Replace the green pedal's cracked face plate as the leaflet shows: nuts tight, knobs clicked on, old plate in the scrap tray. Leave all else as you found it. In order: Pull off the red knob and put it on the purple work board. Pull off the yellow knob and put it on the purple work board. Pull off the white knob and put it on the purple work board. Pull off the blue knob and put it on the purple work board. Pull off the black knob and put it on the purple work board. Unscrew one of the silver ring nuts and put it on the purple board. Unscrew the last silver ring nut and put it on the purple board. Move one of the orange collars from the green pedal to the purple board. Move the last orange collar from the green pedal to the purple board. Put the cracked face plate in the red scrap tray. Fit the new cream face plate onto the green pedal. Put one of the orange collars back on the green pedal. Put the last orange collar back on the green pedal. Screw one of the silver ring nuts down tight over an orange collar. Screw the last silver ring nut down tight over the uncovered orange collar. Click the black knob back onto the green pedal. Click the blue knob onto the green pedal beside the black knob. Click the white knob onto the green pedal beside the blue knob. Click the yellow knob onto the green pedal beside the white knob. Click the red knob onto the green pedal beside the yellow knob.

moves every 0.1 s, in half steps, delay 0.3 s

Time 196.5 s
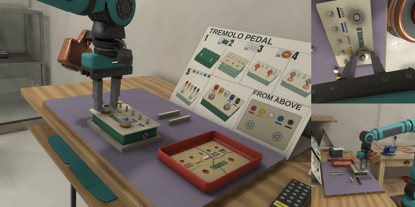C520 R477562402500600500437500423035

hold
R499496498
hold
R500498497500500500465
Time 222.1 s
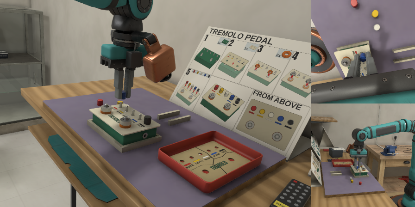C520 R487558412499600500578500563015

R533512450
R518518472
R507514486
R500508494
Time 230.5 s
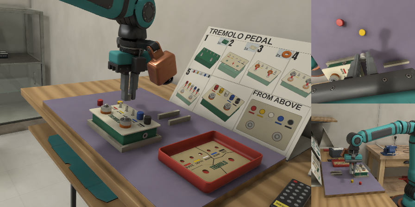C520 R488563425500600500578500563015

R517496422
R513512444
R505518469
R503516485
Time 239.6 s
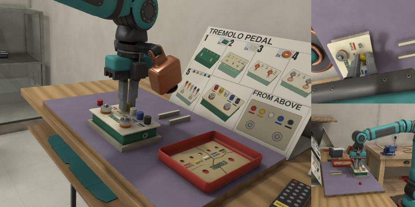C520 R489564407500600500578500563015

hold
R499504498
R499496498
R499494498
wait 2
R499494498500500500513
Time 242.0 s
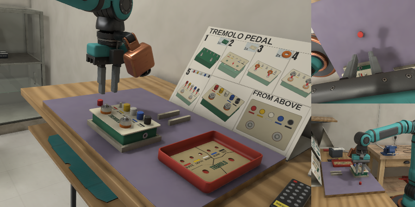C520 R472562431501600499578500563028

R491518508
R497510500
hold
hold
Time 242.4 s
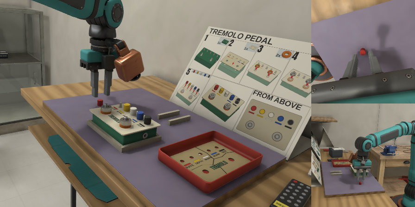C520 R467568438500600500578500563028

hold
R499504498
R499512498
R499522498
R499524498
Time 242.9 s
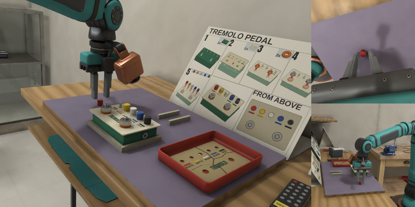C520 R467569438500600500578500563028

R499520498
R499512496
R499504496
hold
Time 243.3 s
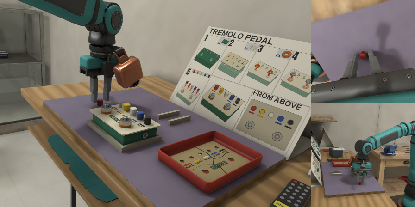C520 R467572438500600500578500563028

hold
R499498498500500500472
hold
hold
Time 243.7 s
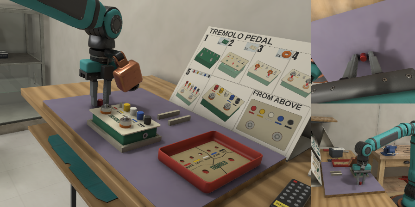C520 R467574438500600500578500563028

R500496497
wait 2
R499486498
R500474497
R507460486
R518454472
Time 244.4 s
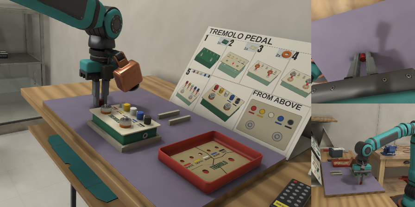C520 R467574438500600500578500563015

R530450453
R541450438
R549450426
R553454420
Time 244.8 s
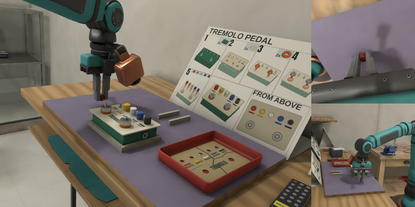C520 R468569437500600500578500563015

R553462420
R548470424
R539484438
R530496453
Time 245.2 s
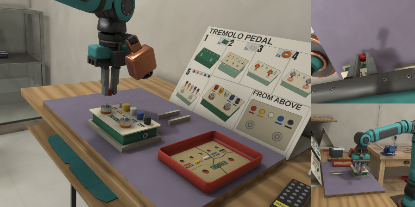C520 R476561425500600500578500563015

R518506472
R508510485
hold
hold
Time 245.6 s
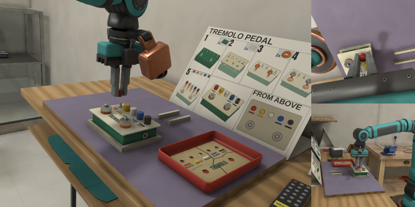C520 R483558414500600500578500563015

hold
hold
R499502498
R499508498
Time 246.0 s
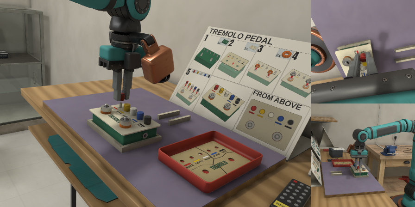C520 R485559412500600500578500563015

R499518498
R500522497
R500524497
R499522498
R499516498
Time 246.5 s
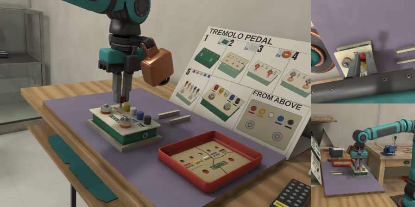C520 R485561412500600500578500563015

R499512498
hold
R499512498
hold
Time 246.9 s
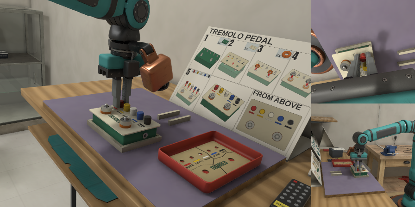C520 R485564412500600500578500563015

hold
R499504498
R499496498
R499494498
hold
hold
R499494498500500500513
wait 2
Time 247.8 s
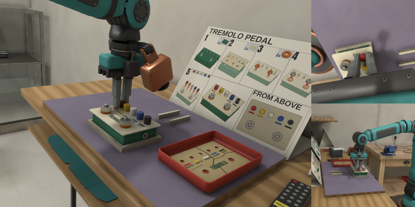C520 R485564412500600500578500563015

hold
R500496497
R500484497
R499470496
R498452491
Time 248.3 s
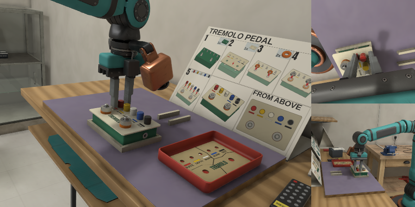C520 R484563412500600500578500563028

R496440483502500499540
R496424474502500499540
R496414464500500500540
R496414464501500502540
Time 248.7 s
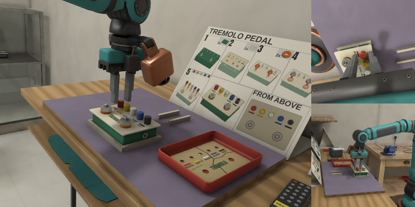C520 R484560412500600500578500563028

R497422466501500502534
R498440473
R497456479
hold
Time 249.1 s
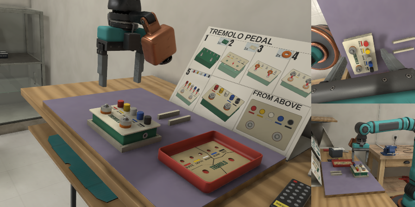C520 R484546407500600500578500563097

R498486491
hold
hold
R499498498
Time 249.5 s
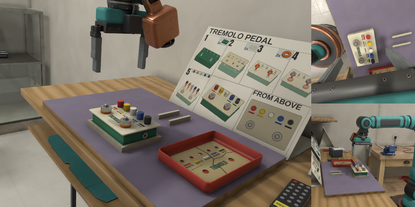C520 R484538403500600501578500563110

hold
hold
hold
R497498500
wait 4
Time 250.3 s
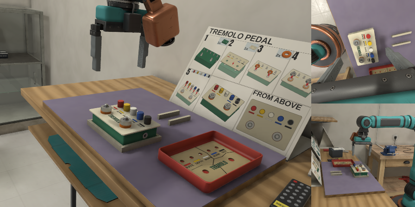C520 R484537403500600501578500563110

hold
hold
hold
hold
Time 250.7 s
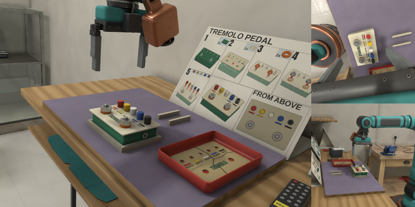C520 R483537403500600500578500563110

hold
hold
hold
hold
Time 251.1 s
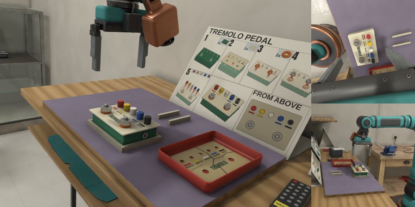C520 R483537403500600501578500563110

done
